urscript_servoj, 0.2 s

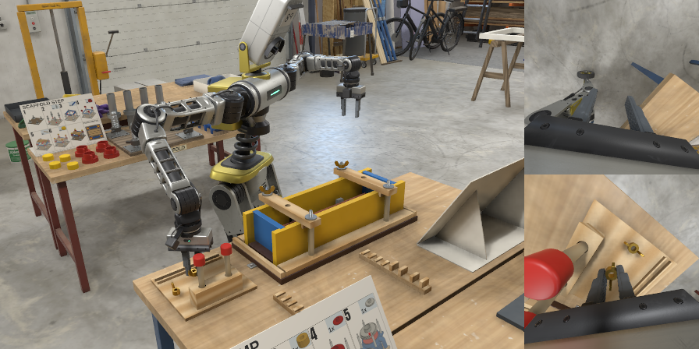R joints 73 112 -107 86 -81 58 41, 165 -647 871, 0 -1 -100, -94 -34 0, 19. L joints 85 102 -78 130 -84 95 110, 269 399 1031, 0 0 -100, 99 -15 0, 50. Torso joints 451. Base. Camera 857 -1526 1604, -43 81 -39, 89 45 -5
servoj([1.2821, 1.9541, -1.8601, 1.4998, -1.4058, 1.0198, 0.7098]) # right
rq_move(211) # right
servoj([1.4798, 1.7869, -1.3541, 2.2710, -1.4741, 1.6532, 1.9119]) # left
rq_move(138) # left
set_torso([0.451])
set_base([0.000, 0.000, 0.0000])

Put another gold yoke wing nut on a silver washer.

servoj([1.2512, 2.0027, -1.6643, 1.6206, -1.4463, 1.1826, 0.6812]) # right
rq_move(254) # right
servoj([1.4791, 1.7862, -1.3546, 2.2701, -1.4741, 1.6528, 1.9115]) # left
set_base([0.000, 0.000, -0.0001])
